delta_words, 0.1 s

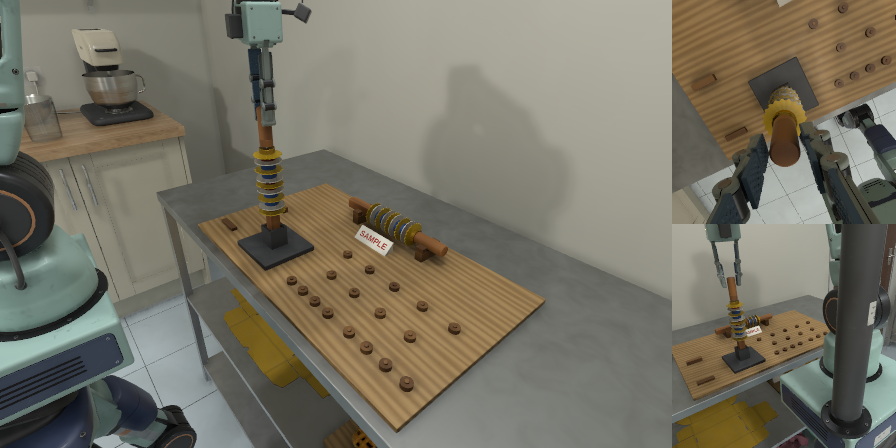R -137 183 744, -1 100 0, 46 0 -89, 36. Base. Camera 510, 0 50 86, 100 -1 0

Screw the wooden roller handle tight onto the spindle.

R right 0 tipaway 0 B500500500
